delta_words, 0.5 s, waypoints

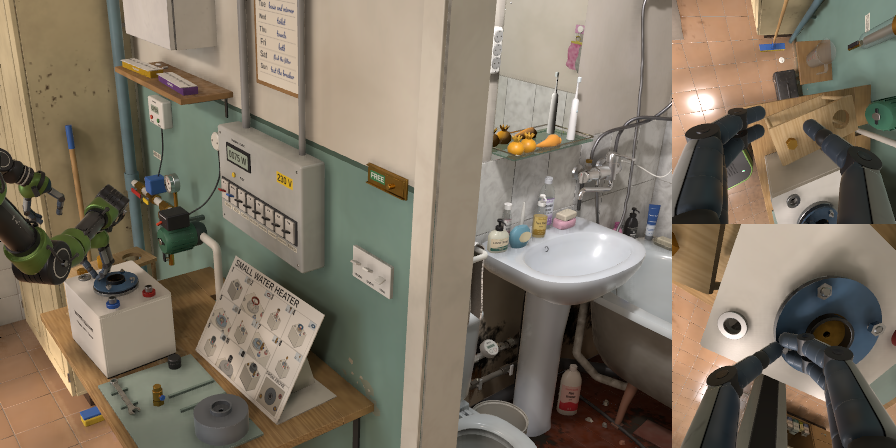R -662 972 1865, 1 100 0, 97 -1 -26, 0, tips 0 -10 144, 12 4 144, -12 8 146. L -867 886 2089, 11 94 33, 91 -22 35, 42, tips 0 30 146, 12 -28 146, -12 -29 147. Base. Camera 1207, 0 40 92, 100 -1 0

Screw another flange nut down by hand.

R right 2 away 1 tipaway 1 cw 66 open 1t500515493i500493497m500488495 L right 0 open 1t500500499i500500500m500500500 B500500500
